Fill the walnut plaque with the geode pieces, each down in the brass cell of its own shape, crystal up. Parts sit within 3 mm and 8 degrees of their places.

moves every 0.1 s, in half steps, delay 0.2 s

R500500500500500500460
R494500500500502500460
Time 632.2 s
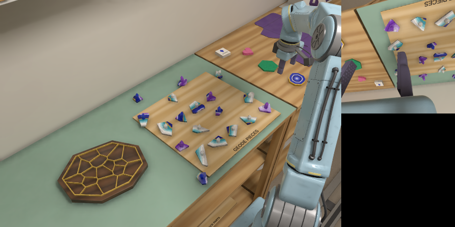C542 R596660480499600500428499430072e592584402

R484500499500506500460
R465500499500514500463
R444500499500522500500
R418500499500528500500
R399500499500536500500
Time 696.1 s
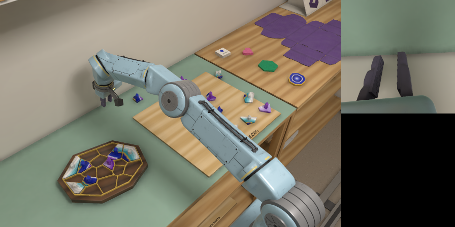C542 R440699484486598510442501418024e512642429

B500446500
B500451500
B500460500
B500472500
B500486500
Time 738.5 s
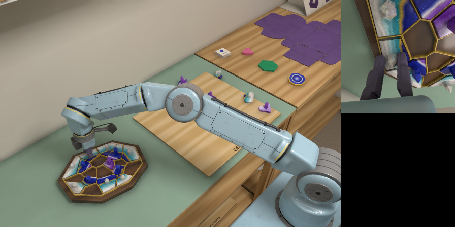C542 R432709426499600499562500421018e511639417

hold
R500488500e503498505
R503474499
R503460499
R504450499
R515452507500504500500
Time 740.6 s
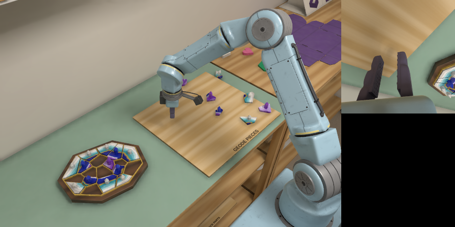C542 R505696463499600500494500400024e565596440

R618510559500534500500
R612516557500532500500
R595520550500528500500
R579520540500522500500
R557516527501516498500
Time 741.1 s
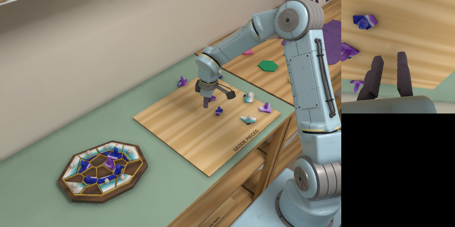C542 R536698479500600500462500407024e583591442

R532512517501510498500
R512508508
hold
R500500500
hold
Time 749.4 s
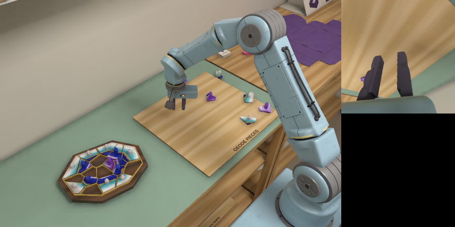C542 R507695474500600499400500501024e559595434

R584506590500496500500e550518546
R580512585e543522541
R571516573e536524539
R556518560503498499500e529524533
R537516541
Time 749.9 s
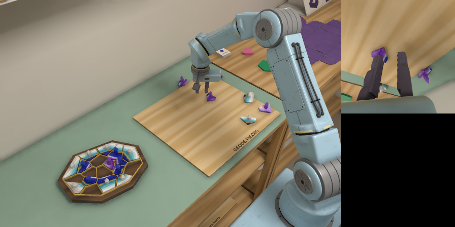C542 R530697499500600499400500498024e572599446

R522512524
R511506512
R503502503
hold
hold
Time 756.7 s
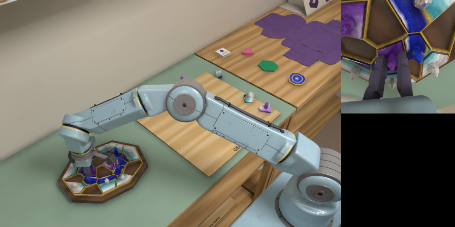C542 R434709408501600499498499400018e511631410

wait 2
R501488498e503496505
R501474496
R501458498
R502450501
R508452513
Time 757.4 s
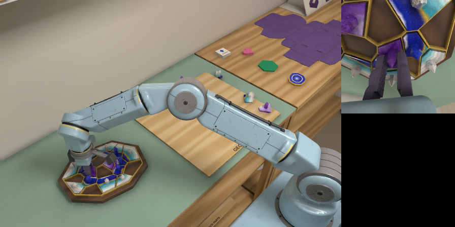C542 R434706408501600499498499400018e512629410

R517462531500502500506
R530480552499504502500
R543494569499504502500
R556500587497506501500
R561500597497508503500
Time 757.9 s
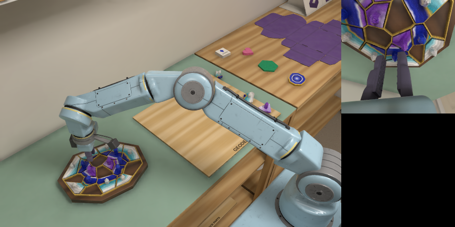C542 R439696416500600499496499400024e519620416

R565500605499508504500e560476568
R568500608499508504500
R567500610499510502500
R566498608497510501500
R565500605497508503500
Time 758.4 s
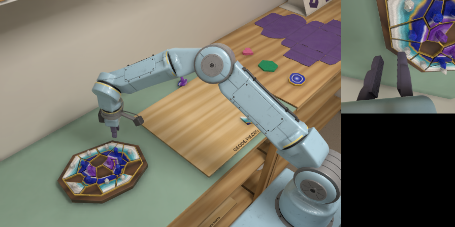C542 R455696441497600497490497401024e532614430

R566500608499508504500
R567500606499508502500
R566500608499508502500e551512550
R566500608497508503500
R566500608497508503500
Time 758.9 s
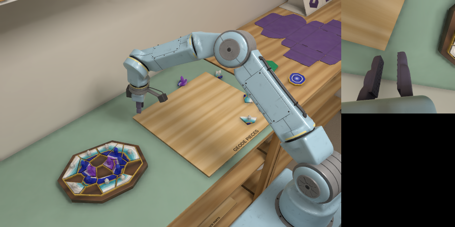C542 R473695471494600496482495402024e547613444

R565502605499508502500
R565500605499508502500
R565500605497508503500
R567502610497508503500
R565508605497508503500
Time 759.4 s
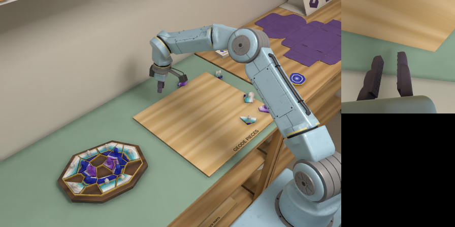C542 R491696500491599495474493404024e558619456

R562514602499508502500
R554518587499508502500
R542520570499506502500
R529518547499504502500
R516514528
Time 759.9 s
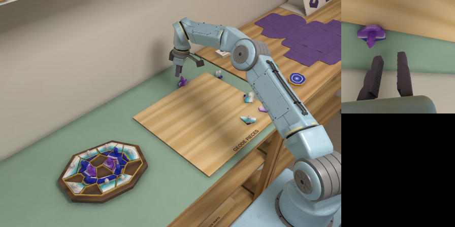C542 R509698528488599493467490406024e563635466

R508506513
hold
hold
R499510497498500499500
R499522496
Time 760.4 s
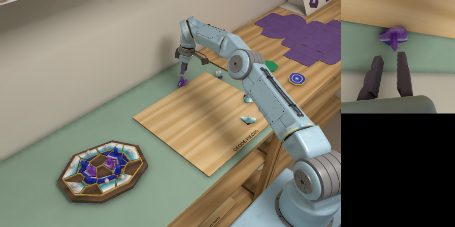C542 R513701535487599493466489407024e562645469

R497532495
R497534497
R494534498
R494528498
R496520499
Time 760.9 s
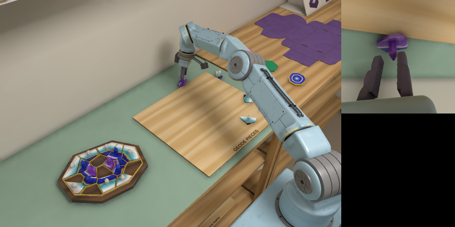C542 R513707534487599492466488407024e562646469

R499514502500500500483
hold
R501500503
hold
hold
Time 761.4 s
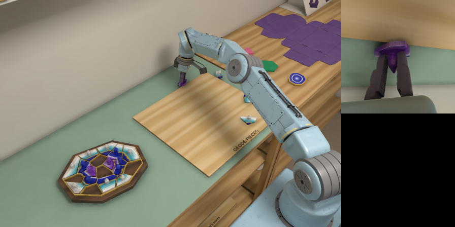C542 R512712534487599492466488407013e562649470

hold
R500488500
R498474499
R496454494500502500500
R490442484
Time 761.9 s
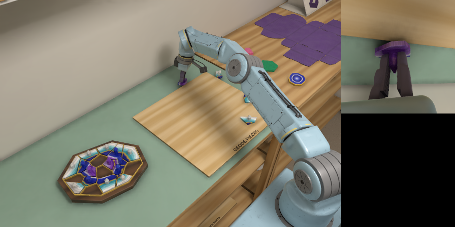C542 R512710535487599492466488407012e562649470

R479438466502504501500e513430485
R467442447504506501500e517412478
R454458428504508501500e512414470
R444476413504510501500
R436488399506512502500
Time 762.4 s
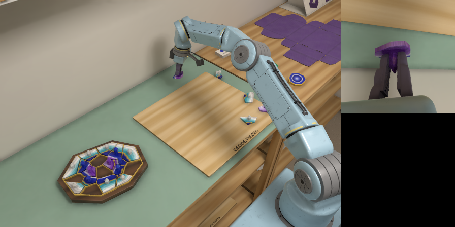C542 R506695526486599495462490408012e564634466

R433494396508512502500
R428500391506512502500
R430500391506514502500
R426500390505514504500
R428500391505512504500e456468446
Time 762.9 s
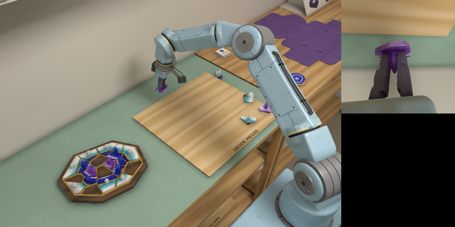C542 R488693498485599502452494413012e560615454

R428500391506512502500e455474444
R430498391507514504500
R428498391507514504500
R427500393505512504500
R426500390505512504500
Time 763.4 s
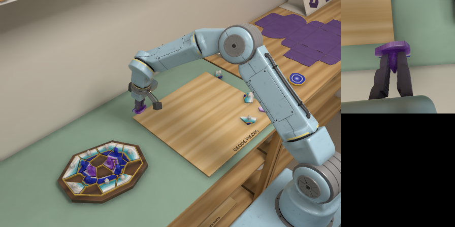C542 R468693467482598510441497419012e547606438

R430500391505514504500
R429500393507512504500
R430504398506512506500e448514433
R440510407504510506500
R449512423503508503500
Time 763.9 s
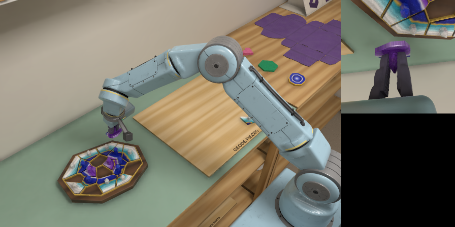C542 R448693437480596518432500427012e532605418

R463514444503506503500
R478512465501504503500
R490506486
hold
hold
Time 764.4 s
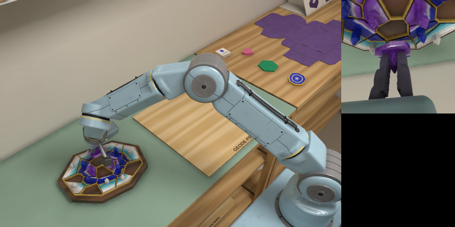C542 R438696421478595521428499431012e522610405

hold
R503510499
R503522499503502499500
R502532501
R500536500500500500500
R500532500
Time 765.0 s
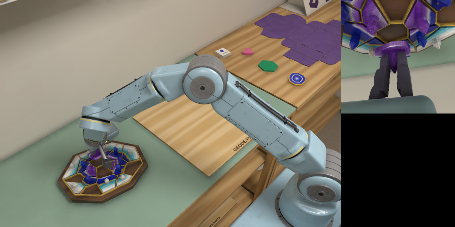C542 R438699421479595522427500432012e521611405

R500526500
R500518500
R500512500
R500508500
R501506498500500500510
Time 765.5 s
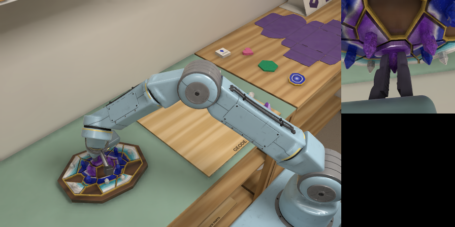C542 R438707421479595522427500432012e519614405

R501504498500500500507
hold
hold
hold
hold
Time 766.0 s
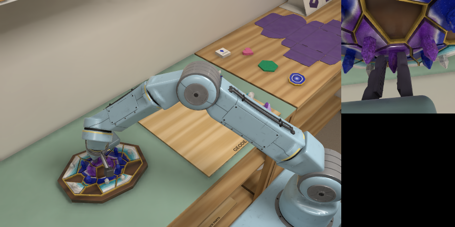C542 R438708421479595522427500431019e518615405

R498488499
R499474497
R501460498
R504452501498502499500
R517456507497508501500
R535468515495516503505
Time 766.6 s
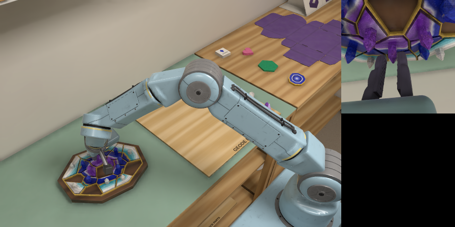C542 R438702421479595522427500431019e521611404

R559484525491526501500
R577496533489534503500
R595500539488540505500e555450524
R610500544486546504500e563450527
R615500548484550503500
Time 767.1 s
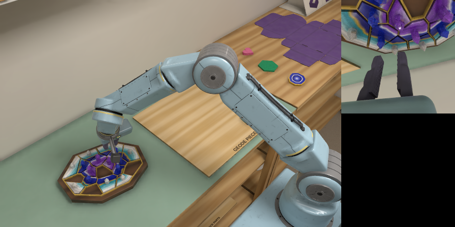C542 R450696426481596520416494447024e529602407

R615500548486550504500
R615500548487550502500
R617500546487552502500
R613500547487550502500
R613500547487548500500
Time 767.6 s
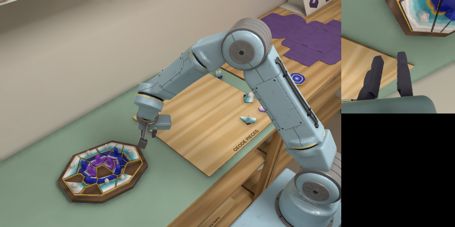C542 R481696439485598515401487492024e546590412

R617502548487550500500
R617500548489552501500
R615500548490552499500e558484521
R615500548490552499500
R615500548490550499500
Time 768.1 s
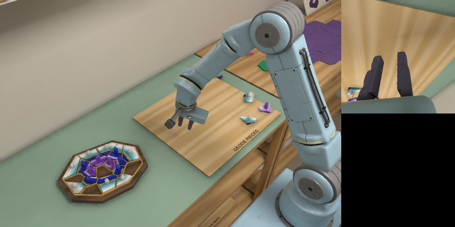C542 R513696452490599510409487540024e562582416

R616500546490552499500
R613504547490552497500
R613508547493550496500
R613514547493550496500
R610520544493550496500
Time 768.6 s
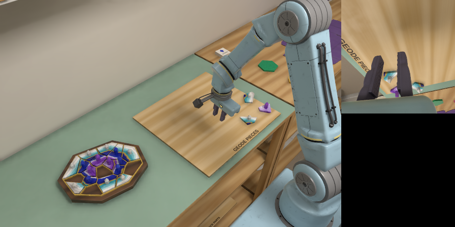C542 R545696465495600504440493580024e577580421

R591522538495542496500
R572522532497532497500
R550518520499522497500
R530512512498514499500
R513506504e511504510
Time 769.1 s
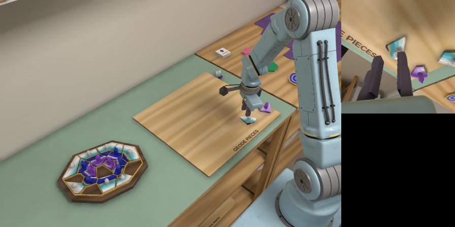C542 R572701476499600500478500597024e584583430

hold
hold
R500500500
hold
R501508498501500498500
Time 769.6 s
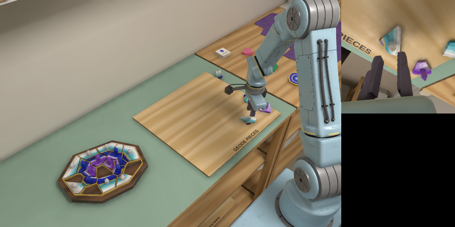C542 R576703477499600499484501599024e586584432

R499516496
R499524497
R500526500
R500526500
R500522500
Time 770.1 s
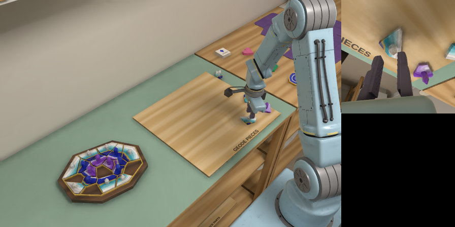C542 R576706477500600500484500599024e585585434

R501516498
R501510498500500500483
R501502498
R501500498
R501500498
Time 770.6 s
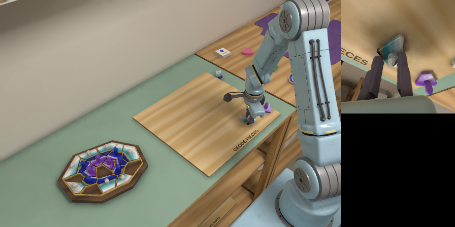C542 R576711477500600500484500599024e584588438

hold
hold
hold
hold
hold
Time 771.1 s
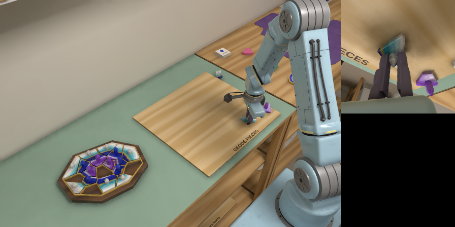C542 R576711476500600500484500599012e584588438

R500486500
R498472499
R495456496500496500500
R486446491500490500500
R467440479500478500500
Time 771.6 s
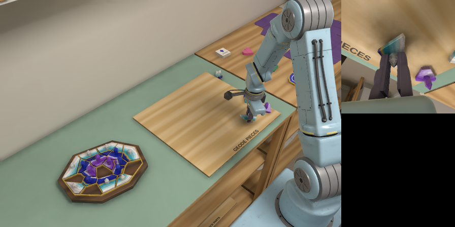C542 R575706476500600500482500598012e584585433

R446444466500466500500
R425460453500450500500
R407480443500438500500
R398494438500432500500e476494477
R392498431500428500500e472498483
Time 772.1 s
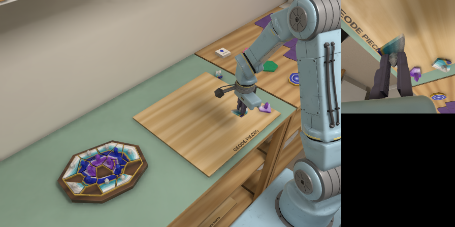C542 R562693467500600500452500588012e583578421

R392498431500428500500
R391500433500428500500
R392500436500428500500
R393500434498428499500
R393500434497428501500
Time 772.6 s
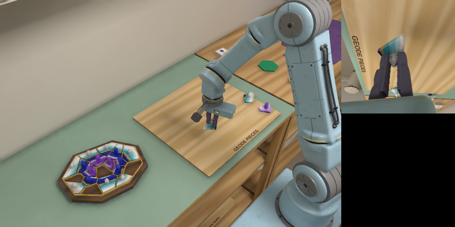C542 R529693447500600500405500531012e571579416

R391500433499428502500
R390500431500428500500e448526506
R392500431500428500500
R393500434499428502500
R391500433499428502500
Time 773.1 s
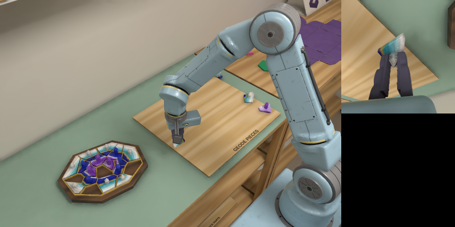C542 R502693430501600499405500469012e560583416

R393502434499428502500
R391500433499428502500
R390500431500428500500
R392500431502428501500
R391502433501428503500
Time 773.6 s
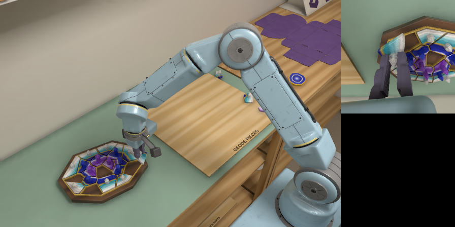C542 R472693411500600499447499415012e542594416

R398504438499432502500
R411510444499440502500
R428514456499454502500e446562478
R451514469499468502500
R471512484500480500500
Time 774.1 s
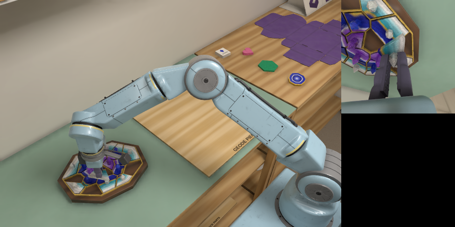C542 R445695394500600499507499400012e522612409

R488504492
hold
hold
hold
R500512500500498500500
R502524501
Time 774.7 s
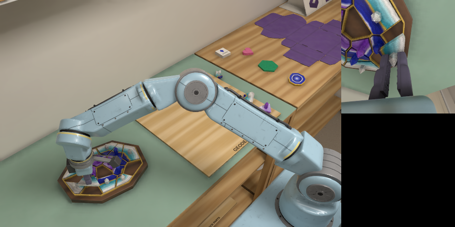C542 R439696391500600499520499402012e516619406

R502536501
R500538500
R500534500
R500528500
R500518500499500502500
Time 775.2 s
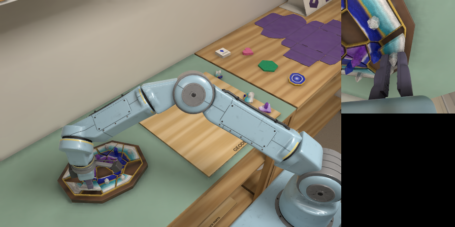C542 R440703391500600499520499402012e514622407

R500512500
R500508500
R500506500500500500510
R500502500500500500506
hold
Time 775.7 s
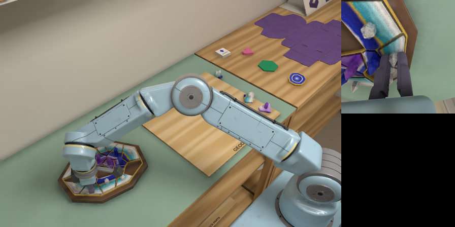C542 R440708391499600498520499402012e514624407

hold
hold
hold
R499488497
R501474496
R501458496
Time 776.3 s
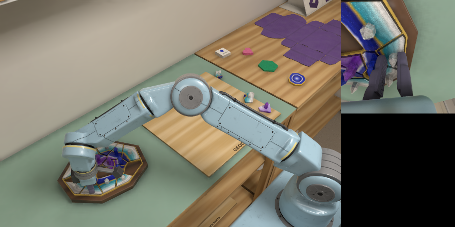C542 R440709391499600498520499402018e514624407

R504452501
R513456511501504498500
R528462524501510498506
R548480541500516500500
R566494557500522500500e552456548
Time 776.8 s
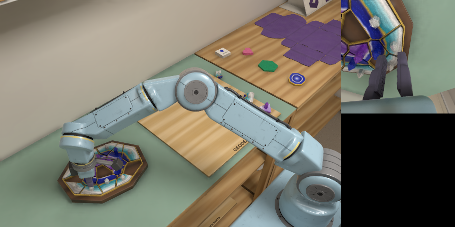C542 R441698391500600499519499402018e517618407

R581500568498528499500
R594500579498532499500
R599498583501534498500
R598500582501534498500
R599502584501534498500
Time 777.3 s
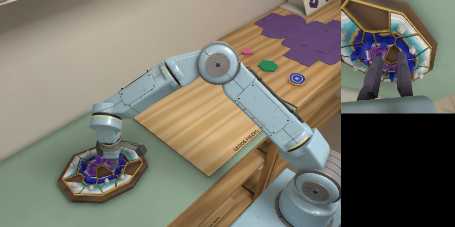C542 R460696408499600498497498400024e532605418

R601500585501534498500
R598500582500534500500e572468530
R598500582500534500500
R601500585499534497500
R598500582499532497500
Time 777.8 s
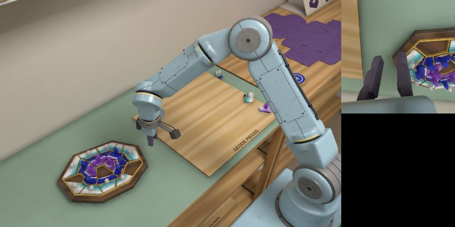C542 R490696433499600499461499408024e556592428

R598500582500532500500
R599500583500534500500
R598500582501534498500e559490519
R598500582501534498500e558494521
R599500583501534498500e555496518
